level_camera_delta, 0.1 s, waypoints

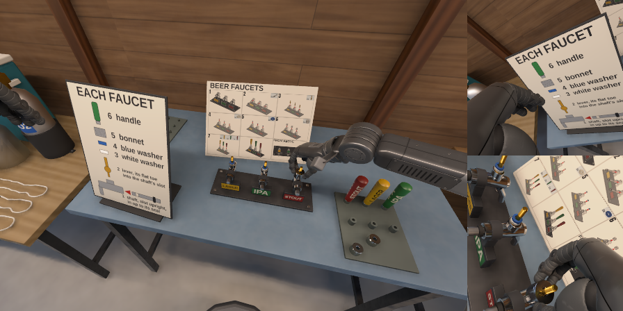R 212 494 409, 1 100 -1, -53 1 85, 20, tips 11 31 123, 25 65 125, 6 67 125, -10 41 59, -21 40 53. L -323 196 221, 0 100 0, 16 0 -99, 96, tips 15 12 123, 21 -106 124, 4 -106 125, -13 -107 122, -28 -104 102. Base. Head -9 45. Camera 620, 0 71 70, 100 0 0

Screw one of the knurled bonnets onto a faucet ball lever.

R502500502501592500483t509507498i498495499m499494498r500501498l500501498 L501500501500500500500 B499500499 E497500
